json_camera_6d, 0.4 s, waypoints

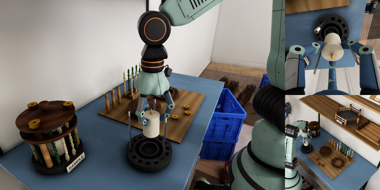R 27 64 520, 1 89 46, 41 42 -81, 45, tips 0 -31 146, 26 15 145, -27 16 146. Base. Camera 1258, 0 -88 -47
{"arm": {"position": [0.027, 0.064, 0.520], "rotation": [0.913, -0.196, 0.358, 0.408, 0.421, -0.810], "gripper": 0.045, "thumb": [0.000, -0.031, 0.146], "index": [0.026, 0.015, 0.145], "middle": [-0.027, 0.016, 0.146]}, "base": [0.000, 0.000, 0.000]}

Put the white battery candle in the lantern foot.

{"arm": {"position": [0.022, 0.109, 0.542], "rotation": [0.910, -0.195, 0.365, 0.414, 0.423, -0.806], "gripper": 0.031, "thumb": [0.000, -0.010, 0.138], "index": [0.001, 0.000, 0.133], "middle": [-0.001, 0.000, 0.133]}, "base": [0.000, 0.000, 0.000]}
